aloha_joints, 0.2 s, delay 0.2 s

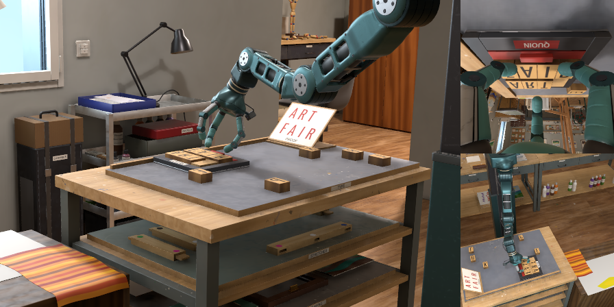R joints 15 48 56 12 -71 -152, 670 -63 933, 5 50 -87, -83 50 25, 67, tips 0 -43 151, 38 22 151, -33 19 147. Torso joints 690. Base. Camera -729 1383 1347, 66 -72 -22, -73 -68 3
[0.266, 0.837, 0.975, 0.216, -1.245, -2.650, 0.45, 0.000, -0.043, 0.151, 0.038, 0.022, 0.151, -0.033, 0.019, 0.147, 0.690, 0.000, 0.000, 0.000]

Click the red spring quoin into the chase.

[0.292, 0.754, 1.430, 0.219, -1.615, -2.592, 0.45, 0.000, -0.042, 0.149, 0.036, 0.021, 0.149, -0.035, 0.020, 0.149, 0.690, 0.000, 0.000, 0.000]
